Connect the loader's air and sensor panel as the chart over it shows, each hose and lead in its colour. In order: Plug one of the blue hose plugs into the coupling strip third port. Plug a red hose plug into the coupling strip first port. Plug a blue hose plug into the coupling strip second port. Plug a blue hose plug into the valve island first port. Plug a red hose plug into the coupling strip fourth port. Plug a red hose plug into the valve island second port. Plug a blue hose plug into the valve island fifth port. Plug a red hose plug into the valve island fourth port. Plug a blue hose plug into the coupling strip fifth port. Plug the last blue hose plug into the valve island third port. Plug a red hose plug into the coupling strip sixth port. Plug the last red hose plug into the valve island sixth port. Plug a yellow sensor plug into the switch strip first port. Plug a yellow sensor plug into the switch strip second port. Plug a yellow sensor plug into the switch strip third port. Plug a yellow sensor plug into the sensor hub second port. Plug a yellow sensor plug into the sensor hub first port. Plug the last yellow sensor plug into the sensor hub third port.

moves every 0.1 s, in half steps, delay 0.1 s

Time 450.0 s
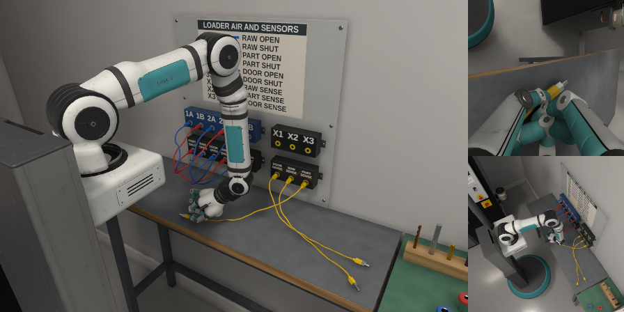C527 R455685502430568522506475597011t500494645i486504620m515522608r496507647l520507592e486542477

hold
Rt500503499
Rt500499499r499498498
Rt500485502r496507501
hold
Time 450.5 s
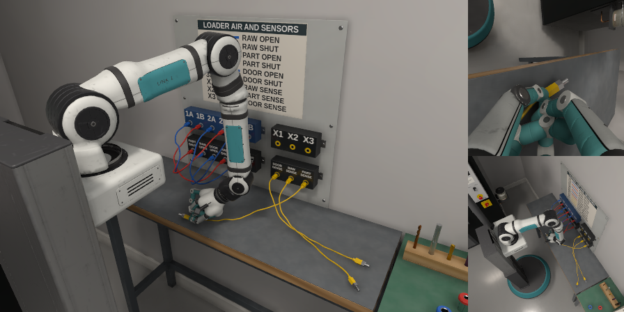C527 R455685502430568522506475597012t500491645i486504620m515522608r496504645l520507592e486541477

Rt500485502r497508501
Rt500486501r495507500
Rt500487500r496504500
Rt500492499r498502501
Rt500502496
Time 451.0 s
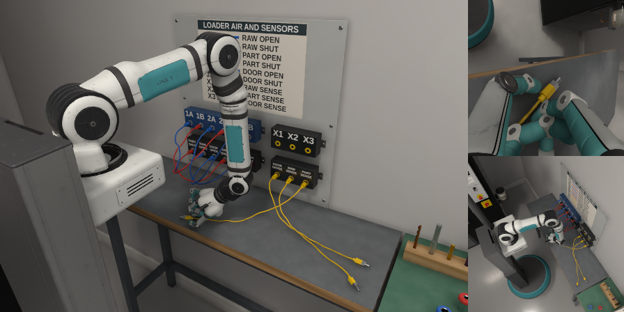C527 R455685502430568522506475597031t500474645i486504620m515522608r490514646l520507592e486541477

Rt500512496r500499500
Rt500513496
Rr499500500
hold
Rr500501500
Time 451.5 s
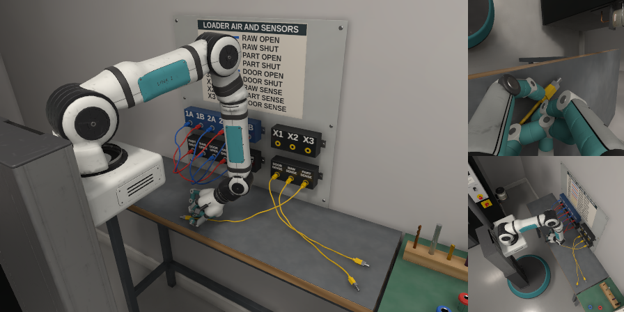C527 R455685502430568522506475597023t500486639i486504620m515522608r490514647l520507592e486542477

Rr500501500
R500494498
R500488498
R505484497
R511484494
R511488494
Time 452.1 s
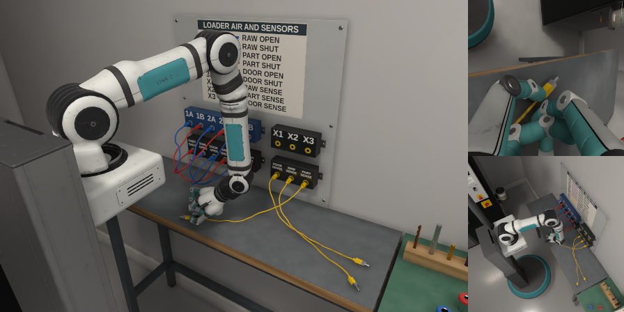C527 R457682501431568522506475597023t500486639i486504620m515522608r490514647l520507592e486539476

hold
hold
hold
Rt500506499r502497500
Rt500504502
Rt500501503
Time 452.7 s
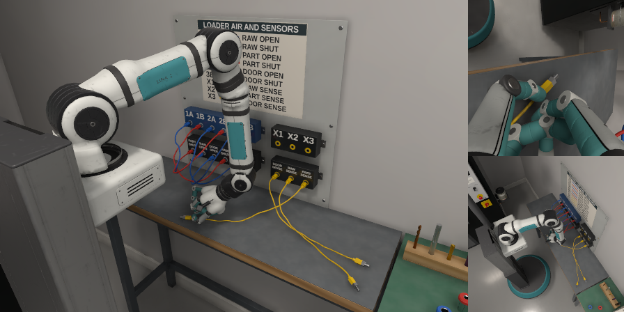C527 R457682501430568522506475597020t500489639i486504620m515522608r490513647l520507592e487539476

Rt500497504
hold
Rt500501500
Rt500502499
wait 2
Rt500495500r498503500
